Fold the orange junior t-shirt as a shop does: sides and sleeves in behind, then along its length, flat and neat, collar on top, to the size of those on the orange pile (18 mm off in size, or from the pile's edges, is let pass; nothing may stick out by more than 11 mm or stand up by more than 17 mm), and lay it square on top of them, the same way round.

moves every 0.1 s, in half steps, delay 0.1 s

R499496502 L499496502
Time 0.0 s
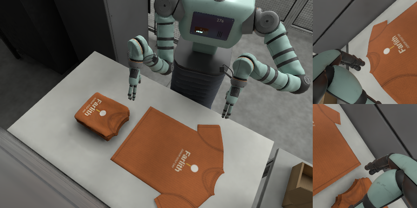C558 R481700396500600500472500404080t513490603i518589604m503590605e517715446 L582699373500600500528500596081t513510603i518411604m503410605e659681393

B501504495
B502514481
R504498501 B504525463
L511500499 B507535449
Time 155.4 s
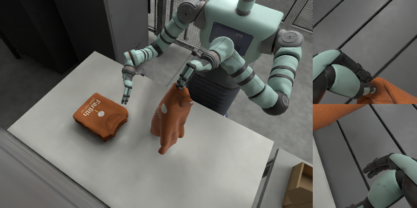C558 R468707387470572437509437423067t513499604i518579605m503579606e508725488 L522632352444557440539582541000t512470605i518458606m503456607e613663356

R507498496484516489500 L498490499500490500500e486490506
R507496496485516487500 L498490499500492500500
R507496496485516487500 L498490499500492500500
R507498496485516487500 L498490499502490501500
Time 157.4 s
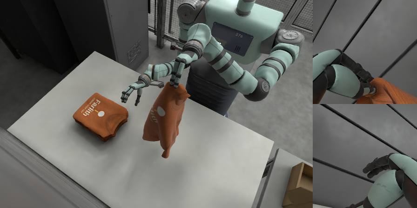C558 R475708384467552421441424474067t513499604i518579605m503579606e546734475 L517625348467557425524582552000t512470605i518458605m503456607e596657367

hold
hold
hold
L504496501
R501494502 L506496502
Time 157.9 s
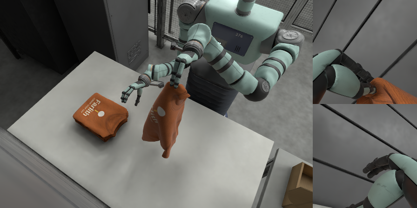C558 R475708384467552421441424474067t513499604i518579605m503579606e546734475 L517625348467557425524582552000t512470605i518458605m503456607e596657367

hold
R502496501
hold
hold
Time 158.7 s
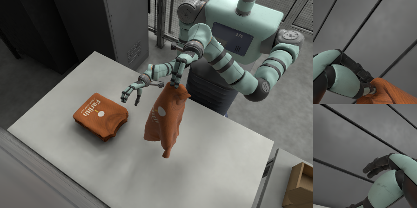C558 R475708384467552421441424474067t513499604i518579605m503579606e545734475 L517625348467557425524582552000t512470605i518458605m503456607e597657367

Re421496550
Re415488548
Re409480546
Re404470543
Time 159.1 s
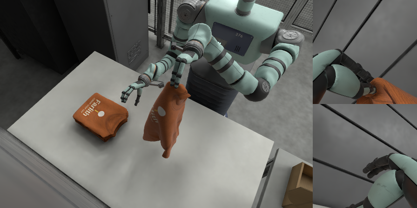C558 R475708384467552421441423474067t513499604i518579605m503579606e525732489 L517625348467557425524582552000t512470605i518458605m503456607e597657367

Re399458537
Re397446532
Re395434523
Re398422514
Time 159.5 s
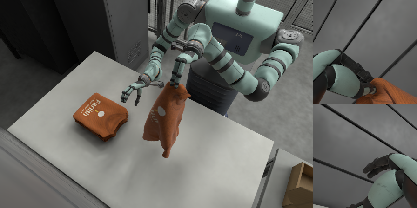C558 R475708384467552421441423474067t513499604i518579605m503579606e503721496 L517625348467557425524582552000t512470605i518458605m503456607e597657367

R504496499e403414503
R504496499499500498500e419416493 L504496499
R506498502495504490500e462458489 L502496499500498500500
R510498501490508485500 L502494501500496500500
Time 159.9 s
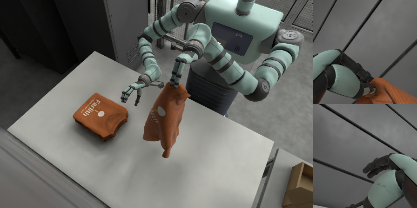C558 R475708384467551421440424476067t513499604i518579605m503579606e487707496 L517625348468557424524582552000t512470605i518458605m503456607e596656367

R515500500487510481500 L502492501499494502500
R513500500485510481500 L500492500499494502500
R513500500487510481500 L499492502500494500500
R513502500487510481500e525526486 L500492500500494500500
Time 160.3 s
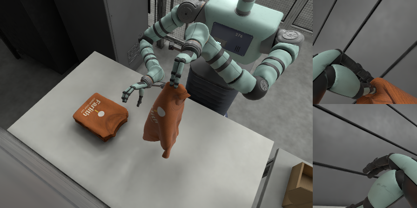C558 R477708383468548418430430486067t513499604i518579605m503579606e492712495 L516625348470557423521582552000t512470605i518458605m503456607e595656368

R515502500485510481500 L499492498499492502500
R515500500487508481500 L498492499499492502500
R517500499487508481500 L498492499498492501500
R521502500485508481500 L498490499498492501500
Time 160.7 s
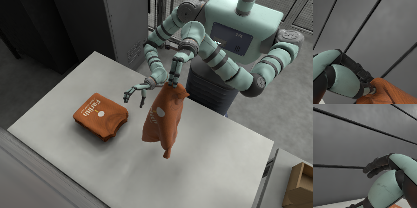C558 R480709383469544416419442500067t513499604i518579605m503579606e500720491 L515624347475556421518583554000t511470605i518458605m503456607e592654371

R525502499485506479500 L498490499500492500500
R528502498487504480500e531520486 L498490499500490500500
R530504498487504480500e531518486 L498490499498490501500
R532504497487504480500e537520488 L498490499498492501500
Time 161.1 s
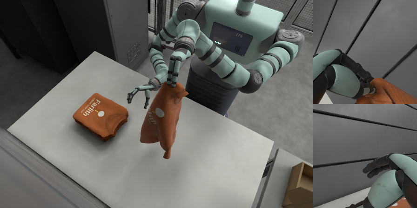C558 R485710382472539412411456509067t513499604i518579605m503579606e508725489 L514622347481556419514583554000t511470605i518458605m503456607e589652374

R536502498487504480500e539520487 L499492498498492501500
R538502499485502479500 L499492498498492501500i496527484
R540504497485502479500 L498492499499492502500
R543504496487502480500 L498490501499492502500
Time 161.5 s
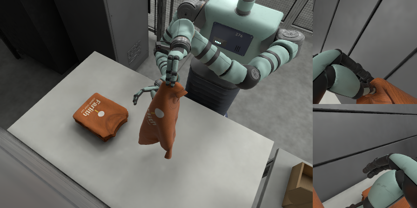C558 R491712382475535410406470514067t513499604i518579605m503579606e515728487 L513621346485555418510584554000t511470605i518458605m503456607e587650376

R549504498488500478500 L498490499498492499500m502517490
R555504497490498478500e540514491 L500492500498494499500
R564504496489496480500e540512491 L500494500498494501500
R570504496491496483500e546512493 L501492498499494502500
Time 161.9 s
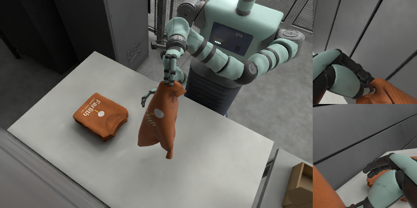C558 R502713381480530407402488517067t513499604i518579605m503579606e525732485 L512620346490554416507584554000t511470605i518459605m503456607e585648380

R575502495494494486500e543508494 L500492500499494502500
R570500496495492490500e535506496 L502494501
R542498498
hold
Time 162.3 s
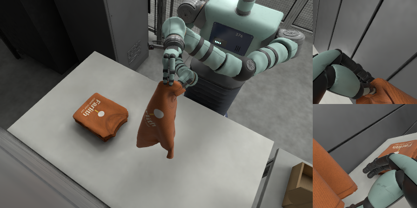C558 R517714379487526404401500513067t513499604i518579605m503579606e534734484 L511619345492553416504585553000t511470605i518459605m502456607e583646382

L502496501
R502498501
hold
hold
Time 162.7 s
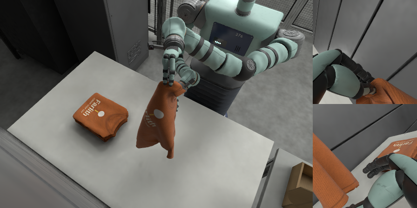C558 R519714379488526404401500512067t513499604i518579605m503579606e535735484 L511619345492553416504585553000t511470605i518459605m502456607e583646382

L506496502500498500500
hold
hold
hold
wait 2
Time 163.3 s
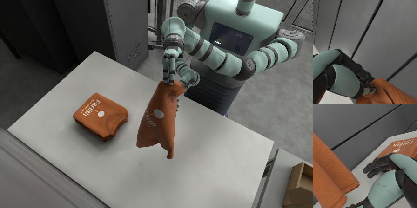C558 R519714379488526404401500512067t513499604i518579605m503579606e535735484 L511619345493553416504585553000t511470605i518459605m502456607e583646382

hold
Re487498496
Re455490491
Re427480485
Re420474481
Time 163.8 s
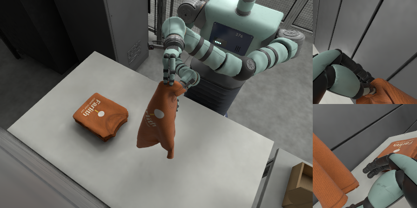C558 R519714379488525404401500512067t513499604i518579605m503579606e527732482 L512619345493553416504585553000t511470605i518459605m502456607e583646382

R502498499502500499500t500497500i500503500m500503499e444480477
R506496495509504498500t500496500i500504500m500504499e489494474
R509496492514508496500m500504500
R511496491514510496500 L506496502
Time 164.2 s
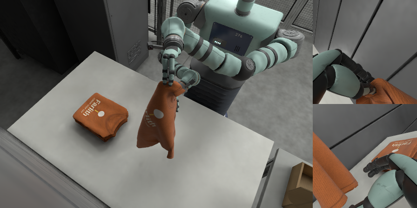C558 R519714378486531406401501516075t513496604i518583605m503583605e522731477 L511619345493553416504585553000t511470605i518459605m502456607e583646382

R512496489514510496500
R510496488514510496500
R505498489513508498500
R507498490511508497500
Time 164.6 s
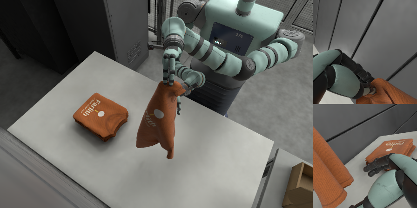C558 R520715376481540410403502522076t513495604i518583605m503584605e529731472 L511619345493553416504585553000t511470605i518459605m502456607e583646383

R507496490514510496500
R508496488514510496500e527492464
R506498485513510498500
R507498483513510498500
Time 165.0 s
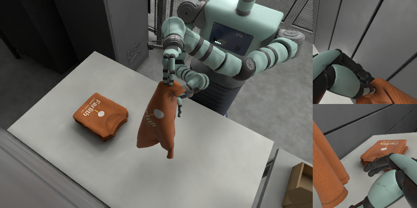C558 R521715373476549416404503529076t513495604i518583605m503584605e536731465 L511619345493553416504585553000t511470605i518459605m502456607e583646383

R508498481513510500500e516486461
R507500477510512501500e504482457
R505502470508512500500e503478453
R499502462506514502500e506476452
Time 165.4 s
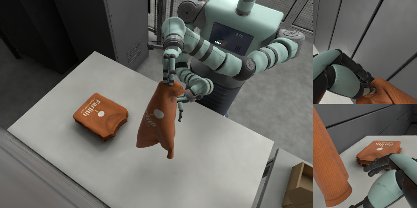C558 R522716368469557424407500538076t513495604i518583605m503584605e539728457 L511619345493553416504585553000t511470605i518459605m502456607e583646383

R496504457502514501500e516474455
R492506456500512500500e523476459
R492504464498510499500e520480468
R496500484e511490484 L503496503
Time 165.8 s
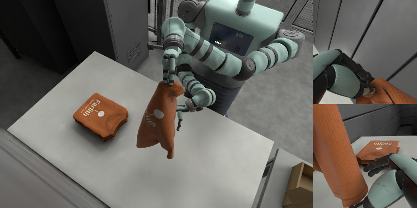C558 R520718358461558429412499548076t513495604i518583605m503584605e544721445 L511619345493553416504585553000t511470605i518459605m502456607e583646383

hold
hold
hold
hold
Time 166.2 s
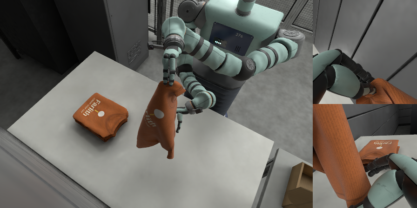C558 R520718358461558428412500548076t513495604i518583605m503584605e544721445 L511619345493553416504585553000t511470605i518459605m502456607e583646383

hold
hold
R502496501
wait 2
R500496500t500506500i500495500m500496500
R499498498t500507500i500494500m500495500
R497498497t500506500i500494500m500495500
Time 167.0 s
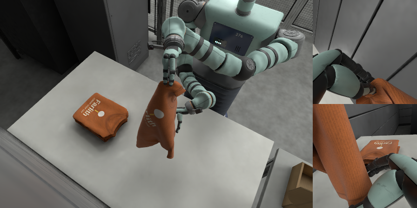C558 R519718357461558428412500548067t513500604i518579605m503581605e544721445 L511619345493553416504585553000t511470605i518459605m502456607e583646383

R497496497t500506500i500494500m500495500
Rt500507500i500494500m500495500
Rt500507500i500494500m500495500
Rt500506500i500494500m500495500
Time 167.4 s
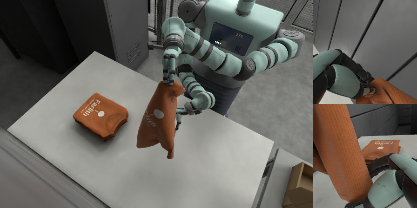C558 R519718357461558428412500548054t513507604i518572605m503575605e544720444 L511619345493553416504585553000t511470605i518459605m502456607e583646383

Rt500505500i500495500m500495500
Rt500505500i500495500m500495500
Ri500495500m500495500
Rt500504500i500495500m500495500
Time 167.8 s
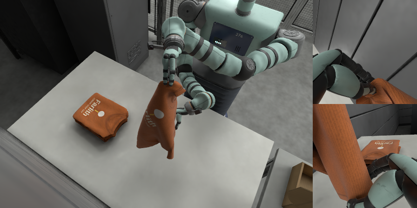C558 R519718357461558428412500548043t513512604i518567605m503570605e544720444 L511619345493553416504585553000t511470605i518459605m502456607e583646383

Rt500503500i500495500m500495500
Rt500504500i500495500m500495500
Ri500495500m500495500
Rt500503500i500495500m500495500
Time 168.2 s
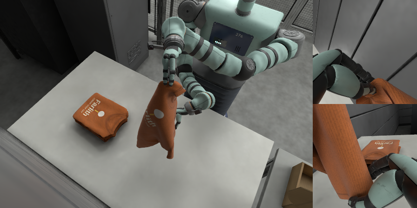C558 R519718357461558428412500548033t513516604i518560605m503564605e544720444 L511619345493553416504585553000t511470605i518459605m502456607e583646383

Rt500503500i500495500m500495500
Rt500504500i500495500m500495500
Rt500504500i500495500m500495500
Rt500504500i500495500m500495500
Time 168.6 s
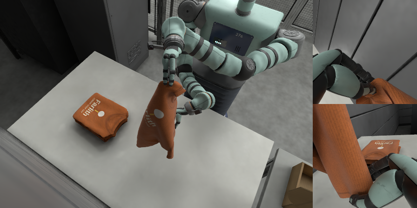C558 R519718357461558428412500548023t513520604i518554605m503558605e544720444 L511619345493553416504585553000t511470605i518459605m502456607e583646383

Rt500504500i500495500m500495500
Rt500504500i500495500m500495500
Rt500504500i500495500m500495500
Rt500504500i500495500m500495500
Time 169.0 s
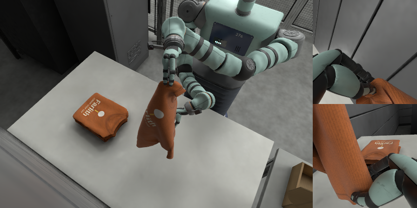C558 R519718357461558428412500548013t513524604i518548605m504552605e544720444 L511619345493553416504585553000t511470605i518459605m502456607e583646383

Rt500504500i500495500m500495500
Rt500504500i500494500m500494500
Rt500505500i500494499m500494500
Rt500505500i500494498m500494499
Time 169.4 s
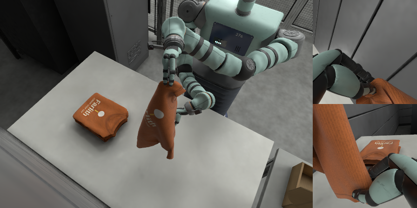C558 R519718357461558428412500548003t513528605i518543606m503545606e544720444 L511619345493553416504585553000t511470605i518459605m502456607e583646383

Rt500506500m500494500
Rt500509497i499494497m500497498
Rt502524490i497484492m501492495
Rt505537479i496475485m501487491
Rt506540476i495472483m501485491
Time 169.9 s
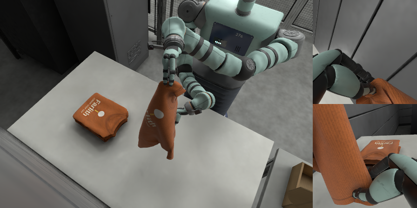C558 R519718357461558428412500548000t513529605i518542605m504542606e544720444 L511619345493553416504585553000t511470605i518459605m502456607e583646383

Ri495473483
hold
hold
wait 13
R499490504503498503500 L516490496500502500500
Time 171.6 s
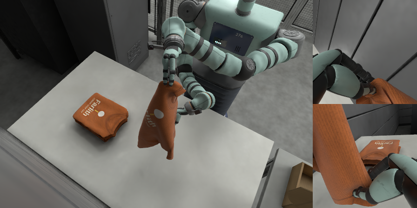C558 R519718357461558428412500548000t513530605i518540605m504541605e544720444 L511619345493553416504585553000t511470605i518459605m502456607e583646383

R498484506507496506500e483496495 L530484490500504500500
R499480504510494507500e477494493 L537484486501506498500
R497478503510492507500e477494493 L542482483502506499500
R496476505510492509500e477494493 L546482480502506501500
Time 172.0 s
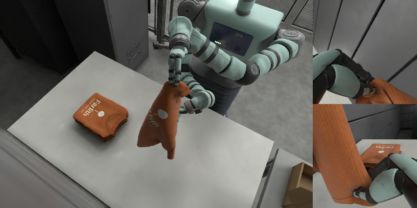C558 R518715357461560430411493544000t513530605i518540605m504541605e540720444 L517616342491554416507584554000t511470605i518459605m502456607e588648375

R496474505511492512500e475492493 L547482481502506501500e539504459
R494472505513492512500e473490492 L552486480502508499500
R494470505514492510500e479492494 L552486480502508499500
R494470507514492510500 L554488479502508499500
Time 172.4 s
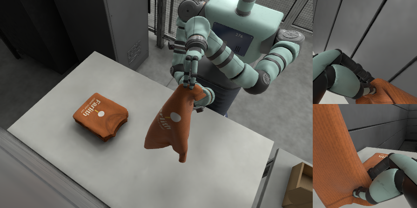C558 R516710358460563434409482538000t513530605i518540605m504541605e535718442 L528614337486555418510583554000t511470605i518459605m502456607e597650366

R494470507515490513500 L557490477502508499500
R494468507514490515500 L557492477502508499500
R494468507514490515500 L557496477502508499500
R494466507517490513500 L557498477502508499500e553512470
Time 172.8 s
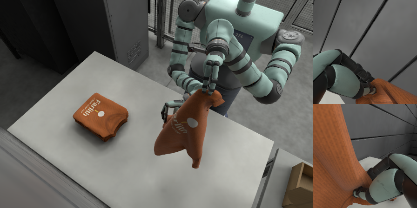C558 R515704359459567438409470528000t513530605i518540605m504540605e531717442 L540612332481557420515582555000t511470605i518459605m502456607e607654359

R493466508517490513500 L557500477504508499500e559512471
R493466508516488515500 L559504478504510499500
R491464508516488515500 L559506478503510497500
R491464508516488515500 L556510479503510497500
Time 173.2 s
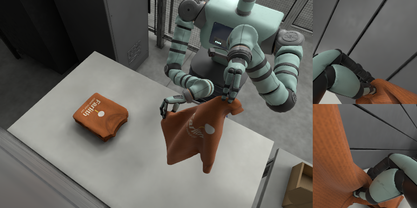C558 R513698361457569443411458517000t513530605i518540605m504540605e527715441 L550613327476559423519581556000t511470605i518459605m502456607e617656354

R491462508516488515500 L554514479504510499500
R492464506519488514500 L552518480504510499500e567520484
R492464506518488516500 L551518482504510499500
R491464508518488516500e467478492 L549522483504510499500
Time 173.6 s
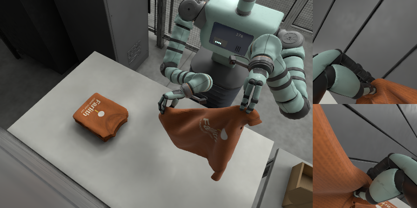C558 R511690362454572448415447502000t513530605i518540605m504540605e522712440 L562617322470561427525579556000t511470605i518459605m502456607e631661350

R491462510516488515500e466474494 L546524484502510499500
R491464510516490515500m501487492e470476495 L544528486503510497500
R491464508518490516500 L541530489505512497500
R493464508519488514500 L536532492504512499500
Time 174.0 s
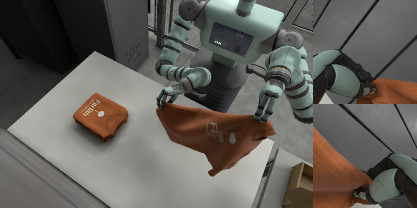C558 R509682363449573455423437485000t513530605i518540605m504540605e514706438 L574625317465564432531577556000t512470605i518459605m502456607e649668350

R491464508517488513500 L533534493502510499500
R491466508516488515500 L529536494502510499500
R491466508516488515500 L526536495502510499500
R491468508515490513500 L523536499502510499500
